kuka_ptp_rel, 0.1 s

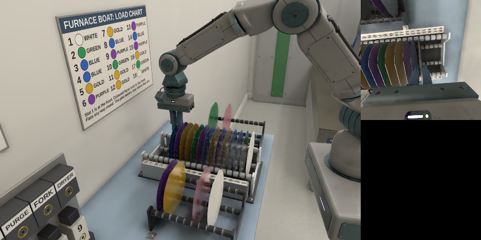R joints -18 35 -28 90 19 59 84, 611 -15 154, 1 0 -100, 99 -17 1, 8. Torso joints 532. Base. Camera 404 749 572, 22 -87 -44, -97 -22 -5

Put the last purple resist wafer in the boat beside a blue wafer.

PTP_REL {A1 -0.99, A2 -0.80, A3 -0.25, A4 -0.84, A5 -0.54, A6 1.57, A7 1.26}
GRIP(9.0)
